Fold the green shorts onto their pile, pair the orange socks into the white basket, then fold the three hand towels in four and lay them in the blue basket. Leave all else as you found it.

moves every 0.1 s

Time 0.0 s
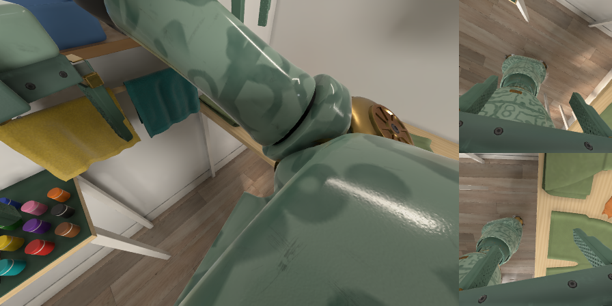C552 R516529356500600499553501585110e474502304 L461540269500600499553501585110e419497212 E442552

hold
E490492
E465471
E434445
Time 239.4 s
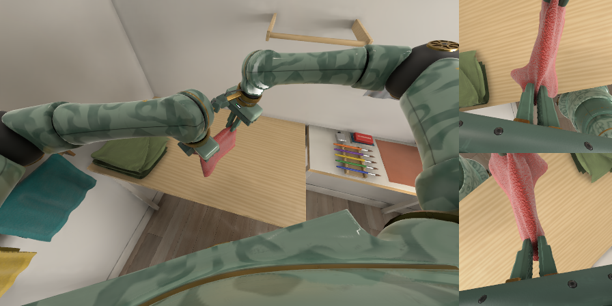C555 R504597341467594507432471567010e591537317 L482596317496593536569529434007e414548286 E486554

R496470500504506502500 L492470505504507503500
R496470501504506502500 L492470505503507502500e491485497
R495470501503506502500 L491470505503506502500e492486497
R495470501503506503500 L491470506504506503500e493485497
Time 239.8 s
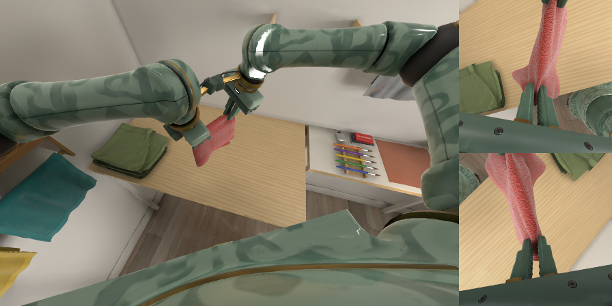C555 R502584342466593515439465571010e591530317 L479584319496591541561534429007e410541285 E486554

R495471501504506503500 L491471506504506503500
R495470502504507503500 L491470506504506503500
R495470501503506502500 L491470506503507503500
R495470501503506502500 L491470507503507503500
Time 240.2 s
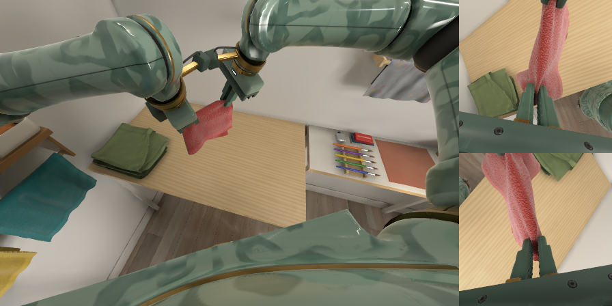C555 R500573343464590523446460574010e591524316 L475572322497589546554540426007e407534283 E486554

R494471502504507502500 L490470508504506503500
R494471502504507502500 L490470508504506502500e493492495
R494470501504506503500 L490470509504506502500
R494470501504506503500 L490471509504506503500
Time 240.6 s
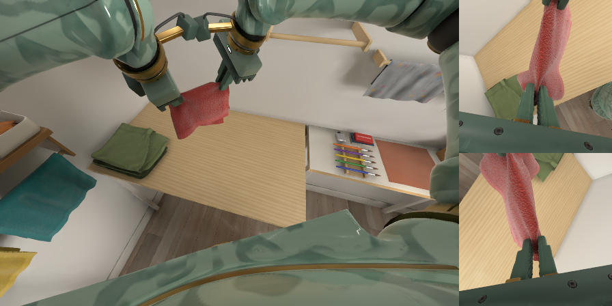C555 R498558344463587532456453577010e589516315 L470558326498586551544547423007e404529281 E486554

R494471502504506502500e495480495 L490471509504507503500
R494471503503506502500 L489471509504507503500
R493471502503507503500 L489471510504506503500
R493470502504507503500 L489471510504506503500
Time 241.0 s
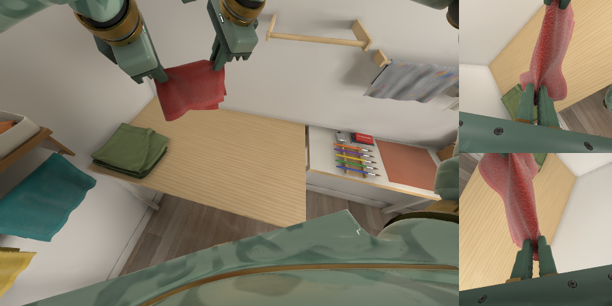C555 R495546345464584540466448578010e586508313 L466545331500583556535552422007e402525279 E486554

R494470503504506503500 L489471510503506502500
R493471502504506502500 L489471510504506502500e498498498
R493474502504506502500 L489473510504506503500
R494475502503506502500 L489476510503506503500
